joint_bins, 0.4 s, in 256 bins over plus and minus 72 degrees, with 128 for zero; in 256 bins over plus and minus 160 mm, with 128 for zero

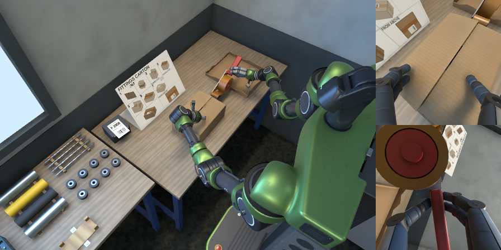R joints 56 29 52 52 -57 -109, 612 -631 167, 94 34 -2, -14 43 89, 16, tips 0 -19 144, 12 14 145, -12 14 146. L joints -29 36 55 49 -84 43, 620 -219 136, 36 -50 -79, -86 -51 -7, 109, tips 0 64 145, 12 -61 147, -12 -63 146. Torso joints 667. Base. Camera 100 555 1368, 34 -47 -82, -81 -59 1

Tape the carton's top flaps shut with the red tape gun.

127 125 133 127 128 131 2 128 128 128 128 128 128 128 128 128 128 128 128 128 128 128 190 128 126 129 128 128 128 128 129 129 128 128 128 128
